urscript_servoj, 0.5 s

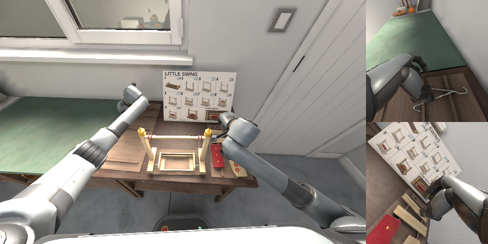R joints 4 48 -31 137 -1 -80 48, 503 -215 884, 25 -17 -95, 97 3 24, 34, tips 17 22 123, 26 72 125, 6 72 125, -13 40 67. L joints 48 25 -34 54 8 -85 132, 746 327 803, 44 -6 -90, 12 -98 12, 20, tips 17 -21 107, 26 -72 109, 6 -44 75, -13 -40 67. Torso joints 593. Base. Camera 129 -3 1346, 67 -3 -74, -4 -100 0
servoj([0.0724, 0.8374, -0.5328, 2.3831, -0.0239, -1.3925, 0.8389]) # right
rq_move(164) # right
set_thumb([0.017, 0.022, 0.123]) # right
set_index([0.026, 0.072, 0.125]) # right
set_middle([0.006, 0.072, 0.125]) # right
set_ring([-0.013, 0.040, 0.067]) # right
servoj([0.8410, 0.4379, -0.6005, 0.9377, 0.1399, -1.4795, 2.2986]) # left
rq_move(201) # left
set_thumb([0.017, -0.021, 0.107]) # left
set_index([0.026, -0.072, 0.109]) # left
set_middle([0.006, -0.044, 0.075]) # left
set_ring([-0.013, -0.040, 0.067]) # left
set_torso([0.593])
set_base([0.000, 0.000, 0.0000])

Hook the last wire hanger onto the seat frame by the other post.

rq_move(163) # right
set_index([0.025, 0.072, 0.125]) # right
set_thumb([0.018, -0.020, 0.108]) # left
set_base([0.011, 0.000, 0.0000])
